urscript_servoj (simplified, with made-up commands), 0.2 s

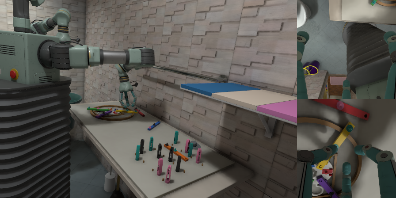R joints 98 54 -113 113 -133 103 -8, 452 -348 919, 2 -26 -97, -82 -56 13, 38, tips 0 -28 147, 22 13 147, -23 13 147. L joints 107 20 -68 121 -110 132 -31, 326 54 1166, 0 0 -100, 0 -100 0, 142, tips 0 82 147, 71 -41 147, -71 -41 147. Torso joints 383. Base. Camera -641 -867 1279, 91 33 -25, 36 -93 10
right: servoj([1.7139, 0.9422, -1.9657, 1.9686, -2.3243, 1.8059, -0.1361])
right: rq_move(187)
right: set_thumb([0.000, -0.028, 0.147])
right: set_index([0.022, 0.013, 0.147])
right: set_middle([-0.023, 0.013, 0.147])
left: servoj([1.8639, 0.3503, -1.1858, 2.1035, -1.9176, 2.3048, -0.5421])
left: rq_move(0)
left: set_thumb([0.000, 0.082, 0.147])
left: set_index([0.071, -0.041, 0.147])
left: set_middle([-0.071, -0.041, 0.147])
set_torso([0.383])
set_base([0.000, 0.000, 0.0000])

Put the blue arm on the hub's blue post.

right: servoj([1.7775, 1.1076, -2.0410, 1.9848, -2.3073, 1.7427, -0.4897])
right: rq_move(184)
right: set_index([0.023, 0.013, 0.147])
right: set_middle([-0.024, 0.014, 0.147])
left: servoj([1.8641, 0.3494, -1.1858, 2.1033, -1.9178, 2.3049, -0.5417])
